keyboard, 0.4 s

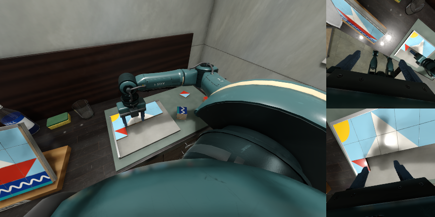R -140 424 325, -8 100 -2, 89 8 45, 72. L -391 126 142, 0 100 -1, 71 0 71, 110. Base. Head -45 46. Camera 501, 0 72 69, 100 0 0

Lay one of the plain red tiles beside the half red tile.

R> d96 r5 w47 i2 l3
